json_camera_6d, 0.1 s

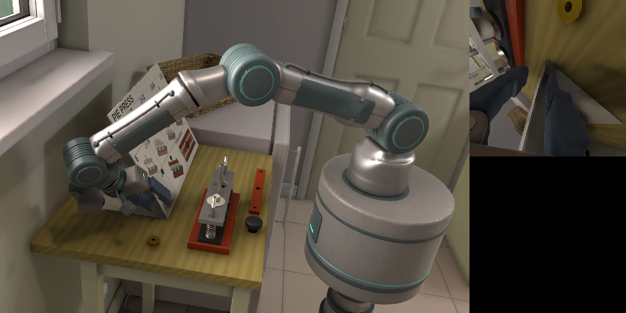R -205 114 1129, 39 42 82, -91 32 27, 35. Base. Camera 710, 11 -87 -47
{"arm": {"position": [-0.205, 0.114, 1.129], "rotation": [0.147, 0.852, -0.502, -0.908, 0.317, 0.272], "gripper": 0.035}, "base": [0.000, 0.000, 0.000]}

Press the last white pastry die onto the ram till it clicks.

{"arm": {"position": [-0.201, 0.102, 1.152], "rotation": [0.147, 0.853, -0.501, -0.909, 0.317, 0.272], "gripper": 0.035}, "base": [0.000, 0.000, 0.000]}
